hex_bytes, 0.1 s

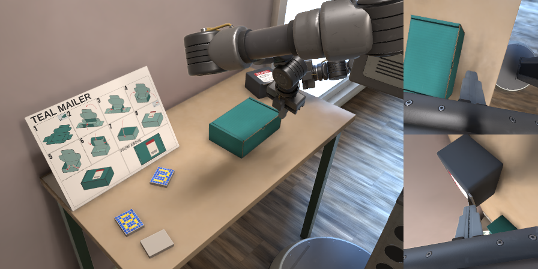R 334 784 1349, -94 30 19, 21 90 -39, 0. L 263 711 997, 9 93 34, 73 18 -67, 0. Camera 875, 0 62 78, 100 0 0

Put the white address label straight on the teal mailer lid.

7E87D87EA800800800FF27D57B081D7E37F47F8FFF
